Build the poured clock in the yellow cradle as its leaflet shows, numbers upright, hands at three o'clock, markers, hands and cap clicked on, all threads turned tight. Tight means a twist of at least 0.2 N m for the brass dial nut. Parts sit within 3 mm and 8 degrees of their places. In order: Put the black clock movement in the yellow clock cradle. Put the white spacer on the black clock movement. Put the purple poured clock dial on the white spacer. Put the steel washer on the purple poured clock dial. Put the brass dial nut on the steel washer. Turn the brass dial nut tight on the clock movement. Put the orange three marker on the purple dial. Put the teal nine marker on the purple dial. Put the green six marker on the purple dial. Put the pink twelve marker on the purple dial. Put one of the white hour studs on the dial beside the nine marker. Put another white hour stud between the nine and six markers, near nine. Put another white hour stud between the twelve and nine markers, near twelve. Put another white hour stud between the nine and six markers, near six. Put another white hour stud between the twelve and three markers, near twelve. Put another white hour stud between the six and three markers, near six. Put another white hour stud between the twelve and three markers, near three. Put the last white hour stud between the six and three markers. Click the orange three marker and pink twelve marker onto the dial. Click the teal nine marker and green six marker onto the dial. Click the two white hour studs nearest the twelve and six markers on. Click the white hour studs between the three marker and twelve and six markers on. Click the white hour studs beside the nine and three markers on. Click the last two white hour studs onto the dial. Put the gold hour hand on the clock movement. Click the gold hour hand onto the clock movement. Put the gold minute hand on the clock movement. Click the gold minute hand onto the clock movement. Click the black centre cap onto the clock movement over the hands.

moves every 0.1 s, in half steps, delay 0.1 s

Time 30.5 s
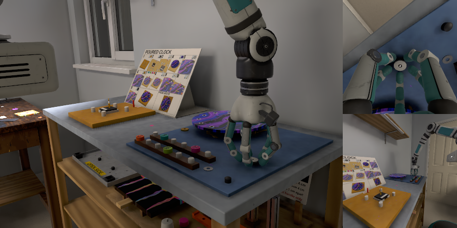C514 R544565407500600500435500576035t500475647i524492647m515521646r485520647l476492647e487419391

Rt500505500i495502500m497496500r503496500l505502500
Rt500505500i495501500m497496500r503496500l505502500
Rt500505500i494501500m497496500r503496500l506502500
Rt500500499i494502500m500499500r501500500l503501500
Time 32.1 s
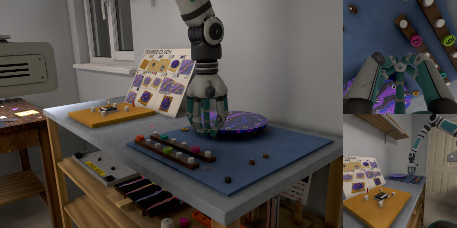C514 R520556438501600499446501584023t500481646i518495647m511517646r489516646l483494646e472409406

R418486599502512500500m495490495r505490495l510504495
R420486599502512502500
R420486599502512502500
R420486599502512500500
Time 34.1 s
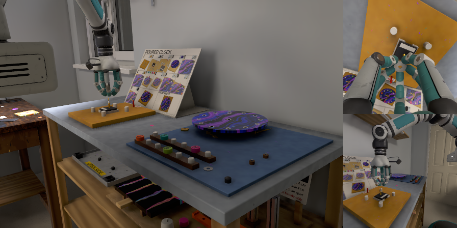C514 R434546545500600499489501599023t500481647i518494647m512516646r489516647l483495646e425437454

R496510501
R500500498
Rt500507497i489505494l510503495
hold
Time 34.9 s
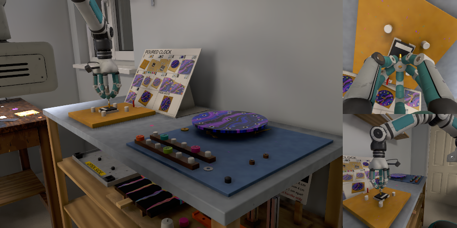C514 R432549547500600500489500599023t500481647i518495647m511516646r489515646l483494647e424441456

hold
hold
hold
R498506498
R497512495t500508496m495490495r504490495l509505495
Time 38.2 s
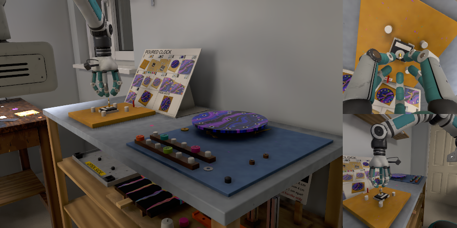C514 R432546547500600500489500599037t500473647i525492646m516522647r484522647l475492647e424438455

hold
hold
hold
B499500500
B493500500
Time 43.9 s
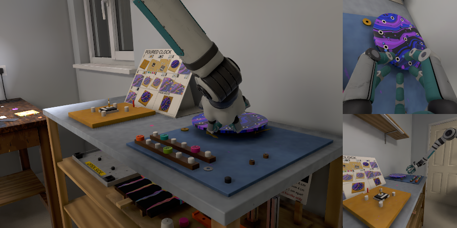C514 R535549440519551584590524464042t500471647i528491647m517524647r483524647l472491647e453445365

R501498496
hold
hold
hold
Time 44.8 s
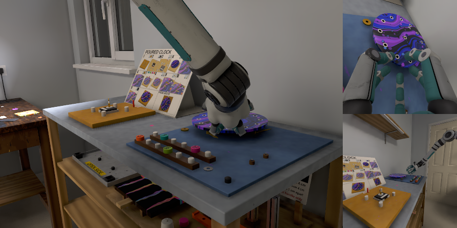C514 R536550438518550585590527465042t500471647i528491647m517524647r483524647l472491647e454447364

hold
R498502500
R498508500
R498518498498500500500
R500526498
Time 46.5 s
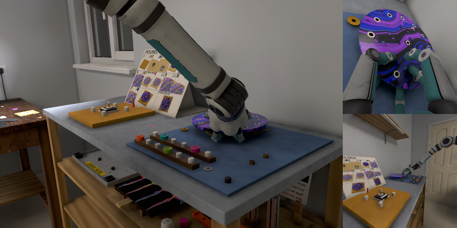C514 R539560455518550585590527465040t500472647i527491647m516523647r484523647l473491647e454464372

R498502498506500499500t500505500i495502500m497495500r503495500l505502500
R498500498506500499500t500501499i499501499m499499499r501498499l502500499
R498500498506500499500t500509496i489504495m492490494r507490494l512504494
R498500498506500499500t500515492i481506489m487483488r513483488l520506488
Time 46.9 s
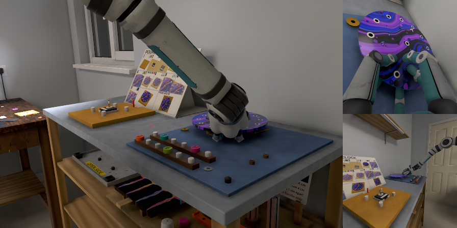C514 R539560455518546587590528466030t500477646i522493646m515519647r486518647l478493646e454466371

R498500498509500497500i481506489m487484488r513483488l520506488
R499498496510500498500t500515492i485505491m489487490r515482486l522505487
R499498496510500498500t500516490i488506492m490489491r517480483l525503484
R499496496511502496500t500518488i490507492m488487488r519478480l528504481
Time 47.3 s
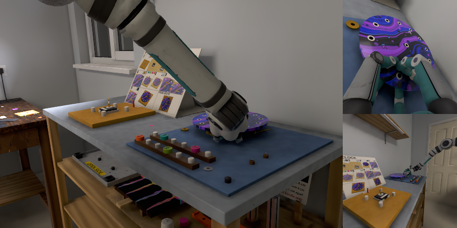C514 R539560455519539590590529468013t500483644i502496636m508506639r488513644l482499644e455469370

R496496497511502496500t500520487i490507491m486485485r520476477l530504478
R498496498509500495500t500521485i487508488m484483482r521474473l532504475
R498494498509500497500
R498492498507500497500r521475474
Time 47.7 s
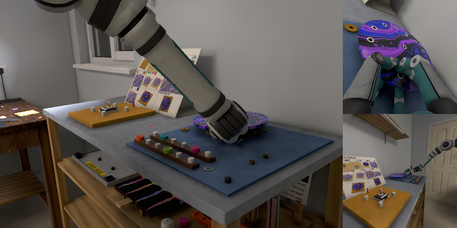C514 R539559455520531593591530470010t500485643i502496635m507505639r489511644l484499643e455471370

R498492498507500497500
R498492498507500497500
R498492498507500497500
R498490498506500499500
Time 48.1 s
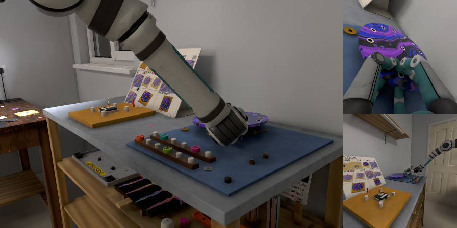C514 R539558455521525595591530472010t500485643i502496636m507505639r489511643l485499642e455473369

Rt500515490i492506493m488488488r517481482l524503483
Rt500513492i495505496m490491491r514484485l521502487
hold
Rt500514491i493506495m489490489r515483484l522502485
Rt500517489i490507492m487487486r517480481l525503482
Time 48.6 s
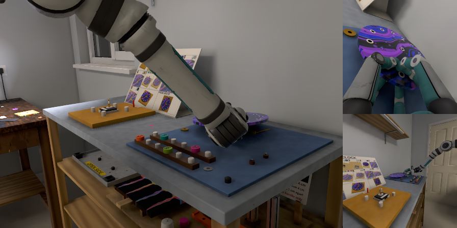C514 R539557454521523595591531473010t500485643i503495636m508505640r490511643l485499642e455473369

Rt500519487i487508489m485485483r519478477l529504479
R498496498t500521485i486508487m484484481r520476475l530505477
R498490498
R498482498t500520485
R496466499502502498500
R490454500502506498500t500515489i491506493m487488487r516481482l524503483
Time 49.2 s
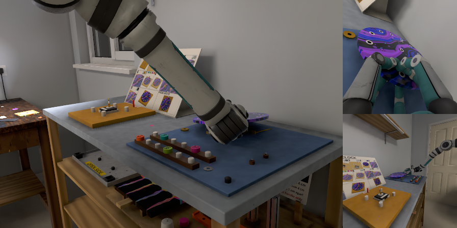C514 R539555454521523595591530473009t500485643i503495636m508505639r490511643l486500642e455472369

R473442506502510500500t500515490m488489488r515482483l523502484
R452440511504512501500t500518487i488507490m485486484r517479479l526503480
R427456515504514499500t500520485i485508487m483484481r519476476l529503477
R410476519504516499500
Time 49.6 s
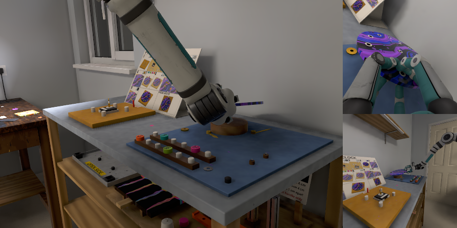C514 R532543456529521593589531466010t500485643i503495636m508505640r491511643l486500642e453454371

R402490521504516501500
R401496523506514499500
R403498526506514499500
R405498528504516499500
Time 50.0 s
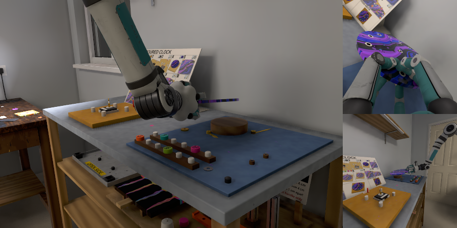C514 R510541461540519590584532456009t500485643i503495636m508505640r491511643l486500642e445440379

R404496530504516499500
R404496532506516499500
R408498534506516499500
R407498536506516501500
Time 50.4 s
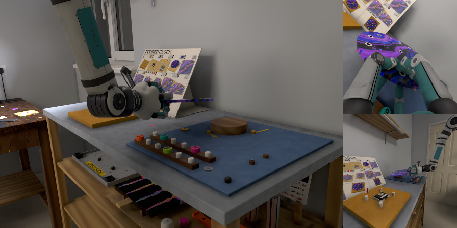C514 R490541468551517584578533446009t500485643i503495636m508505640r491511643l486500642e434434391

R409498539506516501500
R411498541504516499500
R412498545504516499500
R412496547506516499500
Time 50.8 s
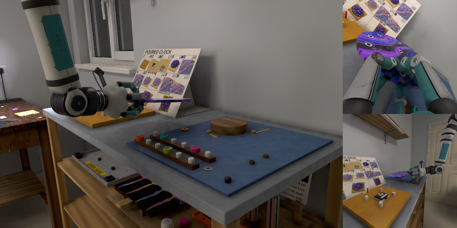C514 R470542477561516578570534438009t500485643i503495636m508505640r491511643l486500642e419433405

R413496549506516499500
R417496552504516499500
R419496554504516499500
R420496559504516499500
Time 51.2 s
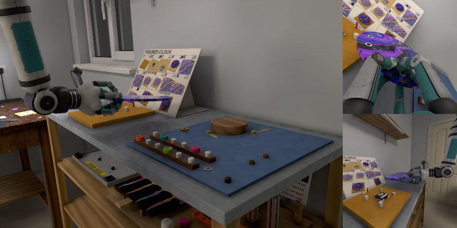C514 R451541489570513570562536431009t500485643i503495636m508505640r491511643l486500642e400435415

R424498563504516499500
R427498564504516499500
R431496566504514499500
R432496571504508501500
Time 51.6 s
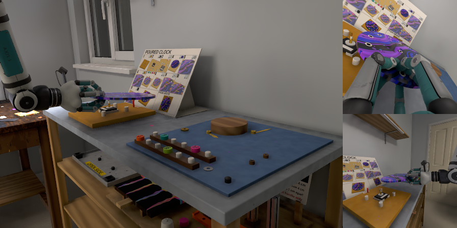C514 R434542504578511561553538424009t500485643i503495636m508505640r491511643l486500642e383441422

R438496573502504500500
R444494576
R452496574
R459496569
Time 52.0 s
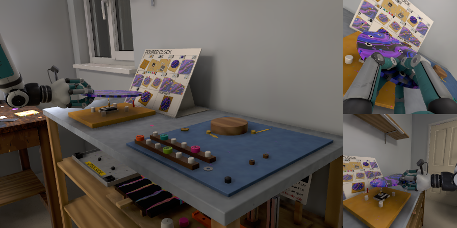C514 R421541521580511558550539423009t500485643i503495636m508505640r491511643l486500642e372449425

R469498556
R477502543
R488504526
R492504513
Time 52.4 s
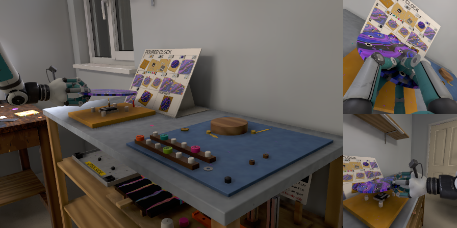C514 R415543533581511558550538423009t500485643i503495636m508505640r491511643l486500642e368459427

hold
R498498498502498498500
hold
hold
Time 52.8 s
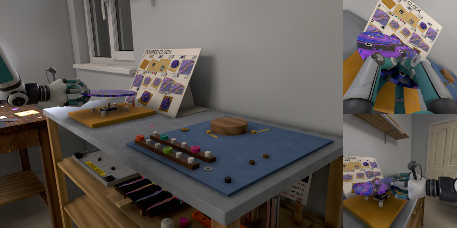C514 R414543534580511559551539423009t500485643i503495636m508505640r491511643l486500642e368462427

hold
hold
R501494496
R501494494
hold
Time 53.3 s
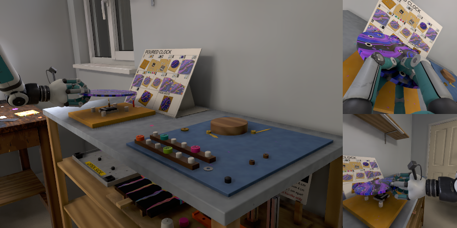C514 R414543534580511559551539423009t500485643i503495636m508505640r491511643l486500642e368462427

R501496496
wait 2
R498502500502502498500
R498508502504502499500
R498510502504502501500
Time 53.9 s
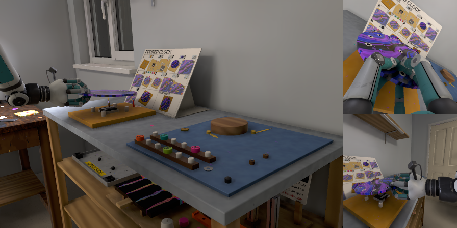C514 R415543534580511559551539423009t500485643i503495636m508505640r491511643l486500642e368463427

R500510500
R500508498502500500500
R500504498
R499502496
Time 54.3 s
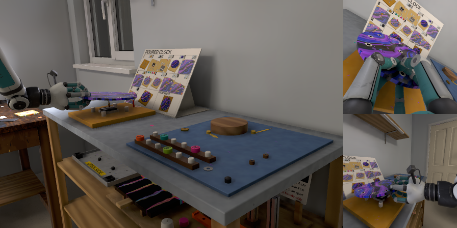C514 R414547535581511558550541423009t500485643i503495636m508505640r491511643l486500642e367467427

hold
hold
hold
R500498498
R500502498
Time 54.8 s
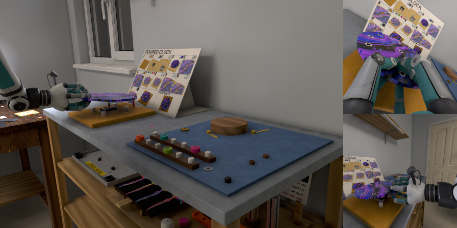C514 R414548535581511558550541423009t500485643i503495636m508505640r491511643l486500642e367467427

R500504498
R500504498
R501506496
R499508496
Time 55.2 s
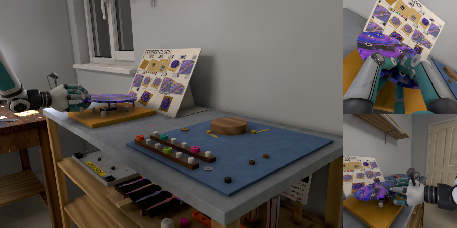C514 R414549535581511558550541423009t500485643i503495636m508505640r491511643l486500642e368469427

R499508496502498498500
R498508498
R500506498
R501506496
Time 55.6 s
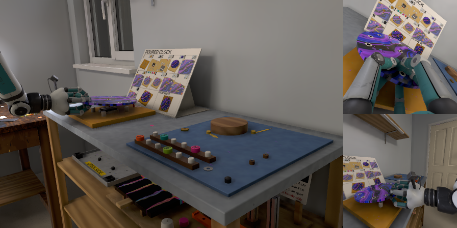C514 R414552535580510559550541424009t500485643i503495636m508505640r491511643l486500642e368472427

R501506496
R499506496
R498502498
R500500498
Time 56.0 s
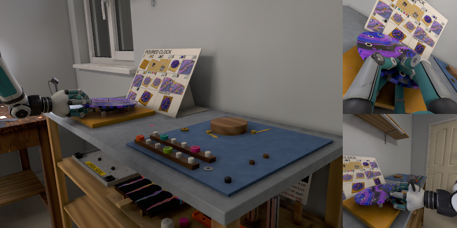C514 R414554535580510559550541424009t500485643i503495636m508505640r491511643l486500642e368474427

hold
R499498496
hold
hold
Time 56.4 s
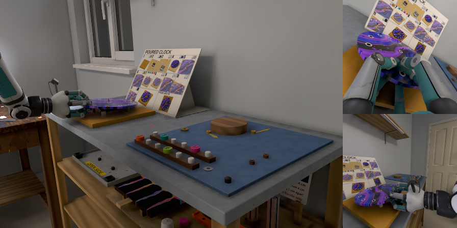C514 R414555535580510559550541424009t500485643i503495636m508505640r491511643l486500642e368475427

R501498496497500504500t500520486i486508488m484484482r518477477l528504478
R501498496495500507500t500513492i493505496m489491490r513484486l520502487
R501496496495500505500t500501500i508501506m499504502r503498498l504498499
R498496498495500505500t500493503i518497510m505513506r496507503l493494504
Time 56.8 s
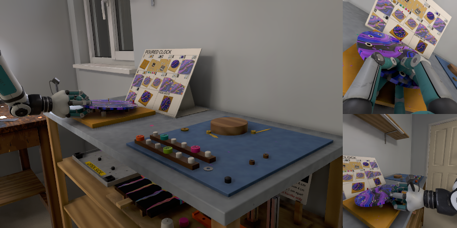C514 R414555535580515558549541423010t500485643i503495636m508505640r491511643l486500642e368472427

R500498498495500507500t500492503i518497510m505513506r496508504l491494505
R500498498495500507500m504511505r496508504l491493505
R501498496495500509500t500493501i509498503m504510503r494510503l491492503
R501496496492500511500t500493500i509498501m504508501r493511501l490492501
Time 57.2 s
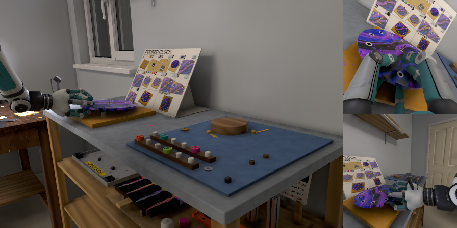C514 R414555535579522558547540421030t500477647i520493646m514518646r487519647l476494647e368469427

R501496496490502511500t500494500m503505500r493510500l492493500
R500496498492502511500r494507500l495495499
R500496498492500513500
R501496496492500513500r497502500l501499499
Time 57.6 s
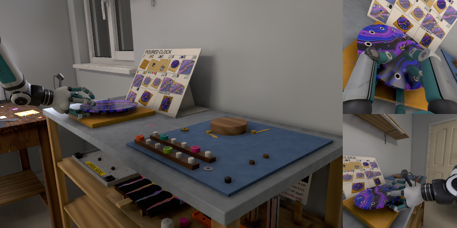C514 R415556535577532555543538418046t500470647i528491647m517524647r481528647l466487648e369465427

R501498496490500513500r498501500l503501499
R500498498490500515500r499500500l505502498
R500498498490500515500r499499500l506502498
R500498498490500515500r500498500l506502498
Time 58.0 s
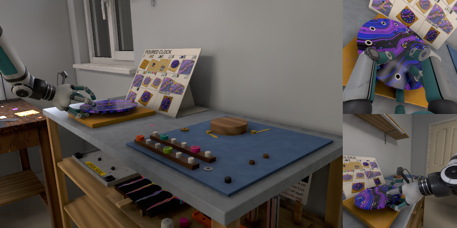C514 R415556535573544552539536415046t500470647i528491647m517524647r480528647l467488647e370460427

R500498498490500515500r501497500l506502499
R499498496490500515500l505502499
R486496486r502498500
R470496473l503501500
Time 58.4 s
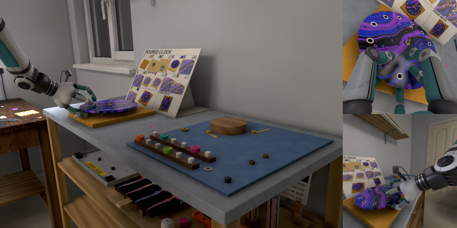C514 R414557535568556548535533413045t500470647i528491647m517524647r481526647l471490646e372456426

R457496463r501499500l503501500
R453490462
R459484465
R468474471l499500500
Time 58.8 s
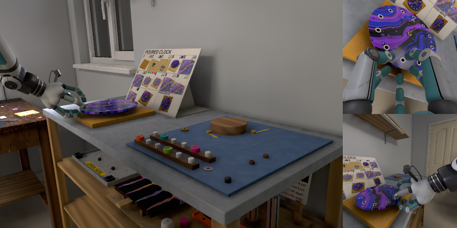C514 R405556528567556549536533413044t500470647i528491647m518524647r482524647l474491646e368450425

R483458481497500504500
R493448491495500505500l498499501
R499442496495500505500
R499442496l499500500
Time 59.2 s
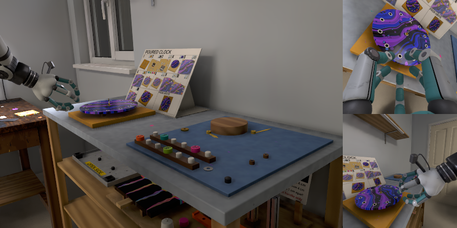C514 R401547525566558548535532412044t500470647i528491647m517524647r482524647l472491647e366440422

R497442495497500504500
R497446495495500505500
R498466498
R500488498
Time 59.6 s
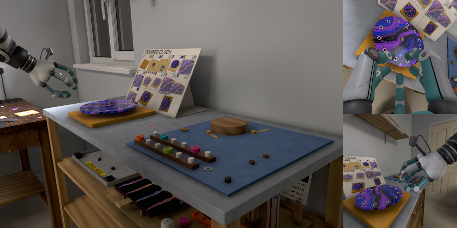C514 R401535525564562546534531411044t500470647i528491647m517524647r482524647l472491646e366431418

hold
hold
Ri501500500l499499500
Rt500491503i512496503m505507503r495507503l488496504
Rt500472506i541487504m517523505r484522505l462487505
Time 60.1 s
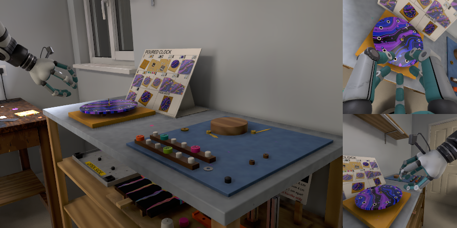C514 R401535525564562546534531411044t500470647i528491647m517524647r482524647l472491646e366430418

Rt500457504i566479494m527537503r472538503l437479495
Rt500453497i568478481m527538497r471540497l437480486
Rm521529494r479529494l457486483
Rt500481495i522493486
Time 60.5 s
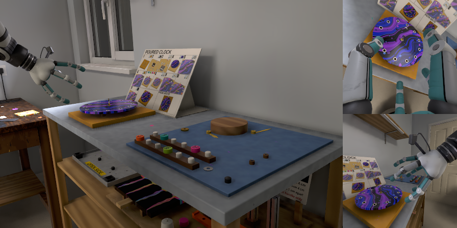C514 R401535525564562546534531411127t500428652i588471646m541557652r458558652l415472647e366430418

Ri510497492r496506498l488496491
Rl490497492
Ri502499498
R501496494t500504500m499498500r501498500
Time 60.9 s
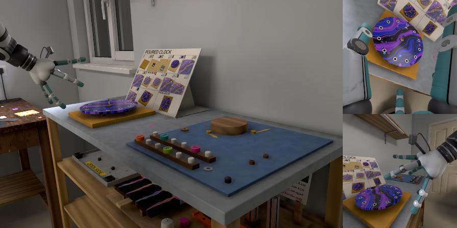C514 R401535525564562546534531411158t500409647i611464631m553573647r447573647l391464633e366430418

R508496487498496498500t500508500m497495500r503495500
R518494476495490495500t500510500m495493500r505493500
R533492457489482492500t500510500m494492500r506492500
R548492437485472492500t500509500m494492500r506492500
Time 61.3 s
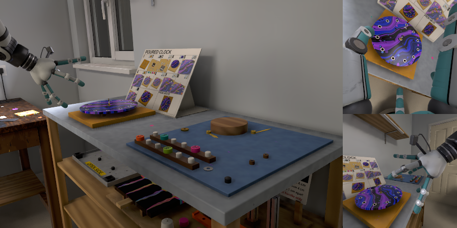C514 R402535523564561547537529412155t500415647i612464630m550569647r449569647l388464630e368428417

R558496414479464491500t500507500m494492500r506492500
R560502398475460492500t500505500m494491500r506492500
R557508389474462496500t500505500m493491500r506492500
R554512387474466498500t500506500m493491500r506491500
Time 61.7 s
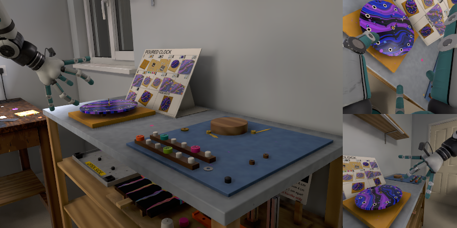C514 R415535505554565553562512422128t500427647i612463630m542558647r458558647l388464630e376414408

R550514386474470500500t500507500m493491500r506491500
R548516386473474504500t500508500m493491500r507491500
R546516386475480506500t500508500m493490500r507491500
R546516386478488509500t500508500m493490500r507491500
